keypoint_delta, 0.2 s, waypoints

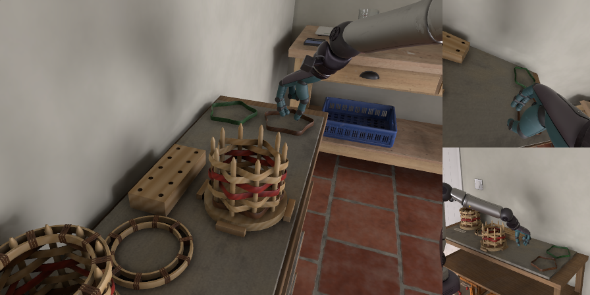R 187 404 845, 0 100 -1, -69 1 73, 24, tips 15 28 125, 24 66 126, 6 66 126, -10 41 66, -21 39 59. Base. Camera 525, 1 52 86, 100 -1 0

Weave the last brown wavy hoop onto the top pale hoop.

R536526550508500506492499501t500499500i500500500m500500500r500500500l499500499 B500500500
